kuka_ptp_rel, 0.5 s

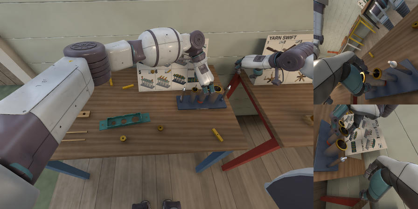R joints 40 79 -44 105 67 -37 -26, 648 -517 175, 33 -33 -88, 70 71 0, 45, tips 21 25 153, 30 90 155, 6 91 154. L joints 83 1 -91 66 120 -72 -117, 586 -290 131, 10 -38 -92, 96 26 0, 29, tips 21 -33 153, 34 -82 155, 8 -83 154. Torso joints 565. Base. Head -3 55. Camera 105 -4 694, 57 -3 -82, -5 -100 0

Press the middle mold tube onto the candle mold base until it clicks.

R: PTP_REL {A1 -0.02, A2 0.03, A3 0.00, A4 0.00, A5 0.04, A6 0.05, A7 -0.02}
L: PTP_REL {A1 -1.44, A2 0.29, A3 0.59, A4 -0.75, A5 0.00, A6 0.12, A7 -1.77}
L: GRIP(13.7)
